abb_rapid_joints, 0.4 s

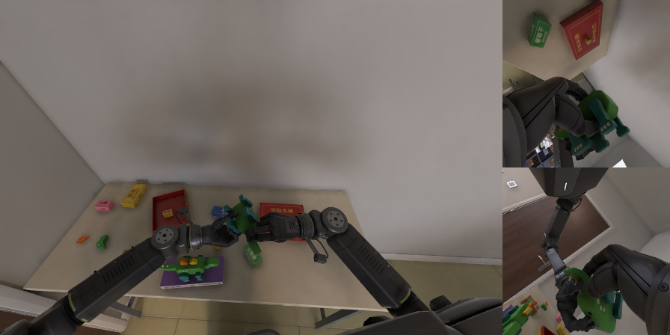R joints -10 33 -9 122 120 -61 -92, 334 -67 296, 21 83 -51, -16 54 82, 12, tips 13 27 104, 16 51 105, 4 53 105, -9 36 47, -19 35 43. L joints 28 38 -62 104 133 -33 90, 405 -48 281, 5 -84 55, 2 55 84, 43, tips 14 -12 105, 19 -68 105, 5 -67 105, -7 -25 63, -16 -28 66. Torso joints 922. Base. Camera 133 -18 746, 70 -15 -70, -21 -98 0
T_ROB_R: MoveAbsJ [-9.9,32.8,-9.3,121.9,119.5,-61.3,-92.5], vmax, fine, tool0;
T_ROB_R: g_MoveTo 12.3;
T_ROB_R: Set_thumb [12.8,26.9,104.1];
T_ROB_R: Set_index [15.5,51.1,104.8];
T_ROB_R: Set_middle [4.5,52.5,105.2];
T_ROB_R: Set_ring [-8.9,35.9,47.1];
T_ROB_R: Set_little [-18.5,35.1,42.6];
T_ROB_L: MoveAbsJ [28.4,38.0,-61.9,104.0,132.7,-32.8,90.0], vmax, fine, tool0;
T_ROB_L: g_MoveTo 43.1;
T_ROB_L: Set_thumb [13.8,-11.8,104.8];
T_ROB_L: Set_index [19.0,-67.7,105.3];
T_ROB_L: Set_middle [5.1,-67.4,105.3];
T_ROB_L: Set_ring [-7.2,-24.9,62.8];
T_ROB_L: Set_little [-16.2,-27.7,66.4];
Set_torso [921.8];
Set_base [0.0,0.0,0.0];

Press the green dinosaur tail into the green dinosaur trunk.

T_ROB_R: MoveAbsJ [-10.2,32.8,-9.3,122.0,119.5,-61.2,-92.6], vmax, fine, tool0;
T_ROB_R: g_MoveTo 13.6;
T_ROB_R: Set_thumb [13.8,25.5,104.2];
T_ROB_R: Set_index [16.8,52.3,105.0];
T_ROB_R: Set_middle [4.7,53.6,105.2];
T_ROB_R: Set_ring [-9.0,36.2,47.1];
T_ROB_R: Set_little [-18.1,34.7,43.0];
T_ROB_L: MoveAbsJ [28.4,38.0,-61.8,104.1,132.6,-32.7,89.9], vmax, fine, tool0;
T_ROB_L: g_MoveTo 28.2;
T_ROB_L: Set_thumb [16.8,-53.7,89.3];
T_ROB_L: Set_index [17.8,-44.6,99.5];
T_ROB_L: Set_middle [5.0,-45.5,97.6];
T_ROB_L: Set_ring [-7.3,-25.0,63.4];
T_ROB_L: Set_little [-15.0,-28.0,66.5];
Set_base [-0.1,-0.1,0.0];
